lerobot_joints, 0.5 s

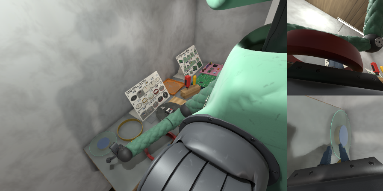R joints 33 12 -79 93 -23 -73 -9, 698 174 42, 85 7 -53, 53 4 85, 24. L joints 0 12 -66 75 26 95 137, 384 -90 42, 46 -13 88, -27 -96 0, 0. Torso joints 896. Base. Camera 68 314 888, 61 -52 -60, -72 -67 -16
{"right_j1.pos": 32.9, "right_j2.pos": 12.4, "right_j3.pos": -78.7, "right_j4.pos": 93.5, "right_j5.pos": -23.1, "right_j6.pos": -73.3, "right_j7.pos": -8.5, "right_grip.pos": 22, "left_j1.pos": 0.3, "left_j2.pos": 12.1, "left_j3.pos": -66.2, "left_j4.pos": 75.4, "left_j5.pos": 26.1, "left_j6.pos": 95.2, "left_j7.pos": 136.6, "left_grip.pos": 0, "t1.pos": 895.7, "forward.pos": 0.0, "left.pos": 0.0, "turn_left.pos": 0.0}

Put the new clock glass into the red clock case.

{"right_j1.pos": 33.5, "right_j2.pos": 11.8, "right_j3.pos": -78.5, "right_j4.pos": 91.3, "right_j5.pos": -25.3, "right_j6.pos": -71.6, "right_j7.pos": -7.5, "right_grip.pos": 22, "left_j1.pos": 0.3, "left_j2.pos": 12.1, "left_j3.pos": -66.3, "left_j4.pos": 75.5, "left_j5.pos": 26.1, "left_j6.pos": 95.2, "left_j7.pos": 136.5, "left_grip.pos": 0, "t1.pos": 895.7, "forward.pos": 0.0, "left.pos": 0.0, "turn_left.pos": 0.0}
